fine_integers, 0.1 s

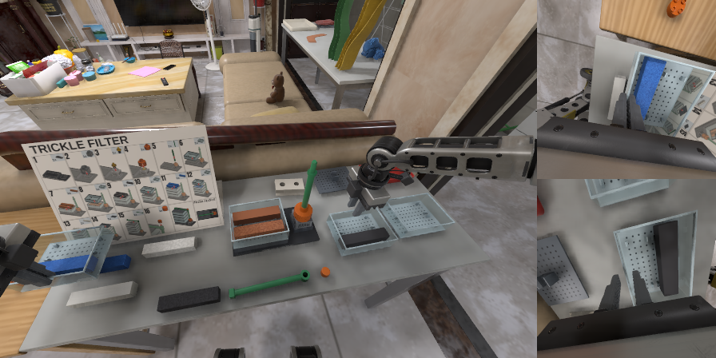R 446 -265 822, 0 0 -100, -99 -16 0, 22. L 255 450 881, 0 0 -100, 99 15 0, 3. Base. Camera 119 -2 1313, 67 -2 -74, -3 -100 0
44565,-26469,82191,-23927,20341,62,2222,25454,44997,88061,20484,23782,-62,264,0,0,0

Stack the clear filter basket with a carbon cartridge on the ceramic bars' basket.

44564,-26469,80591,-23928,20332,47,2222,25458,44989,88099,20478,23773,-41,6,1,4,3
